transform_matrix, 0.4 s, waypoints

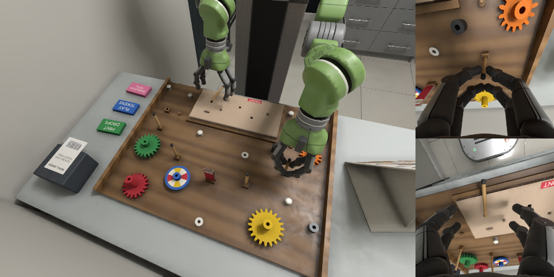R 337 -95 75, 17 -4 -99, 22 98 0, 100, tips 18 -57 146, 18 58 147, -18 56 146, -18 -56 146. L 566 192 88, 26 -3 -97, 13 99 0, 4, tips 18 8 147, 18 -12 147, -18 -7 146, -18 7 146. Base. Camera 838 122 596, -48 -26 -84, -35 93 -9
right matrix: -0.962 0.217 0.166 0.337 0.213 0.976 -0.038 -0.095 -0.170 -0.001 -0.985 0.075; gripper: 0.100; thumb: 0.018 -0.057 0.146; index: 0.018 0.058 0.147; middle: -0.018 0.056 0.146; ring: -0.018 -0.056 0.146
left matrix: -0.957 0.132 0.257 0.566 0.128 0.991 -0.034 0.192 -0.260 0.001 -0.966 0.088; gripper: 0.004; thumb: 0.018 0.008 0.147; index: 0.018 -0.012 0.147; middle: -0.018 -0.007 0.146; ring: -0.018 0.007 0.146
base: 0.000 0.000 0.000

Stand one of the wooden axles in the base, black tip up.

right matrix: -0.983 0.183 0.002 0.305 0.183 0.983 0.005 -0.087 -0.001 0.005 -1.000 0.056; gripper: 0.072; thumb: 0.018 -0.047 0.146; index: 0.018 0.039 0.140; middle: -0.018 0.035 0.135; ring: -0.018 -0.037 0.136
left matrix: -0.957 0.132 0.257 0.566 0.128 0.991 -0.034 0.192 -0.260 0.000 -0.966 0.088; gripper: 0.000; thumb: 0.018 0.003 0.145; index: 0.018 -0.005 0.145; middle: -0.018 -0.004 0.145; ring: -0.018 0.004 0.145
